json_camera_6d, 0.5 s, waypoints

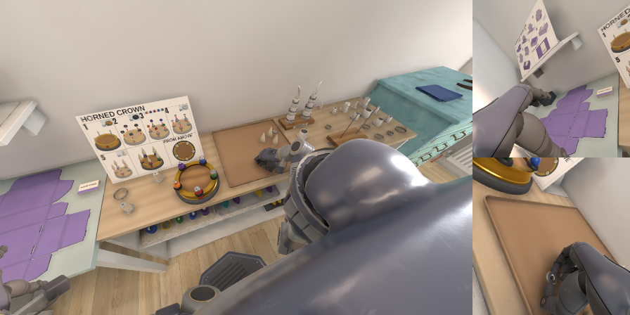R 132 49 769, -4 60 80, -80 -50 34, 8, tips 17 30 106, 18 62 108, 6 44 72, -10 40 63, -21 39 57. L -485 251 353, -46 25 85, 67 73 14, 96, tips 15 12 123, 21 -106 124, 4 -106 125, -13 -107 122, -28 -104 102. Base. Head -37 52. Camera 634, 0 -62 -78
{"right": {"position": [0.132, 0.049, 0.769], "rotation": [-0.606, 0.625, -0.493, -0.795, -0.502, 0.340], "gripper": 0.008, "thumb": [0.017, 0.030, 0.106], "index": [0.018, 0.062, 0.108], "middle": [0.006, 0.044, 0.072], "ring": [-0.010, 0.040, 0.063], "little": [-0.021, 0.039, 0.057]}, "left": {"position": [-0.485, 0.251, 0.353], "rotation": [0.590, -0.632, 0.503, 0.665, 0.733, 0.141], "gripper": 0.096, "thumb": [0.015, 0.012, 0.123], "index": [0.021, -0.106, 0.124], "middle": [0.004, -0.106, 0.125], "ring": [-0.013, -0.107, 0.122], "little": [-0.028, -0.104, 0.102]}, "base": [0.000, 0.000, 0.000], "head": [-0.642, 0.901]}

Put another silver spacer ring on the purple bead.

{"right": {"position": [0.125, 0.009, 0.717], "rotation": [-0.605, 0.625, -0.493, -0.795, -0.503, 0.339], "gripper": 0.000, "thumb": [0.017, 0.032, 0.105], "index": [0.019, 0.057, 0.106], "middle": [0.006, 0.044, 0.067], "ring": [-0.010, 0.040, 0.059], "little": [-0.021, 0.039, 0.054]}, "left": {"position": [-0.485, 0.251, 0.353], "rotation": [0.590, -0.632, 0.503, 0.665, 0.733, 0.140], "gripper": 0.096, "thumb": [0.015, 0.012, 0.123], "index": [0.021, -0.106, 0.124], "middle": [0.004, -0.106, 0.125], "ring": [-0.013, -0.107, 0.122], "little": [-0.028, -0.104, 0.102]}, "base": [0.000, 0.000, 0.000], "head": [-0.641, 0.901]}
